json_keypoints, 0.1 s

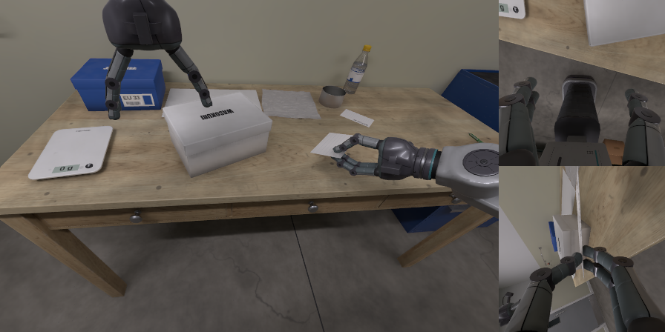R 497 -387 144, 80 43 -42, -37 -20 -91, 0, tips 0 -7 145, 12 7 146, -12 7 146. L 564 -10 277, 0 0 -100, 0 -100 0, 126, tips 0 75 145, 12 -74 147, -12 -74 147. Camera 207 -32 469, 65 -27 -71, -32 -95 7
{"right": {"points": [401.1, -439.1, 194.1, 500.4, -385.0, 152.7, 493.0, -389.0, 134.5], "thumb": [0.0, -6.5, 145.2], "index": [11.5, 6.7, 146.2], "middle": [-11.5, 6.6, 146.4]}, "left": {"points": [564.5, -10.1, 397.3, 564.3, -82.9, 277.2, 564.2, 63.2, 277.5], "thumb": [0.0, 75.1, 145.4], "index": [11.5, -74.0, 146.6], "middle": [-11.5, -74.0, 146.6]}}

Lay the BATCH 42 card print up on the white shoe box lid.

{"right": {"points": [424.7, -415.9, 218.0, 521.9, -358.7, 175.8, 514.5, -363.1, 157.7], "thumb": [0.0, 2.0, 141.4], "index": [11.5, 1.1, 143.9], "middle": [-11.5, 0.0, 143.7]}, "left": {"points": [565.0, -9.8, 397.0, 564.8, -82.7, 277.0, 564.7, 63.4, 277.1]}}
